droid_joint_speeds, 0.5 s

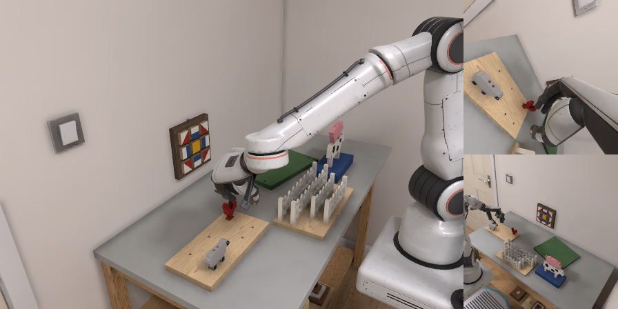R joints -48 6 116 -78 73 44, 506 223 937, 7 -55 -83, 100 8 3, 41, tips 21 36 177, 34 98 178, 9 97 178, -14 57 93, -30 55 84. Torso joints 413. Base. Camera -3 897 1453, 57 -71 -41, -79 -61 -4

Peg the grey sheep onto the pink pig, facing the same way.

[-0.24, 0.53, -0.48, 0.02, 0.18, 0.09, 0.70, 0.000, 0.000, 0.000, 0.000, 0.000, 0.000, 0.000, 0.000, 0.000, 0.000, 0.000, 0.000, 0.000, 0.000, 0.000, 0.000, 0.000, 0.000, 0.000]
